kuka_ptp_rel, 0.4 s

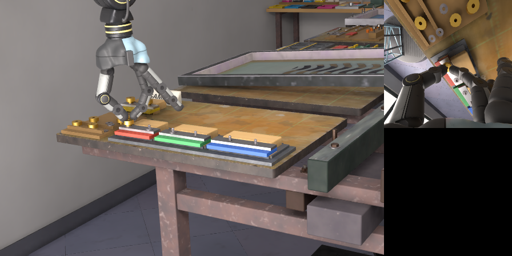R joints -17 20 2 138 -1 19 9, 468 134 61, 3 1 -100, 99 17 3, 2, tips 0 -13 172, 30 114 165, 0 12 175, -30 112 167. Torso joints 589. Base. Camera 295 -1281 431, 21 94 -28, 97 -24 -6

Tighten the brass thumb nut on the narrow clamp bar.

PTP_REL {A1 -7.50, A2 0.21, A3 -7.89, A4 -0.26, A5 6.53, A6 0.82, A7 21.04}
GRIP(0.0)
SET_thumb({thumb_x 0.0, thumb_y 1.7, thumb_z -1.1})
SET_index({index_x 0.0, index_y -10.1, index_z 5.7})
SET_middle({middle_x 0.0, middle_y -4.6, middle_z -2.6})
SET_ring({ring_x 0.0, ring_y -4.2, ring_z 2.7})
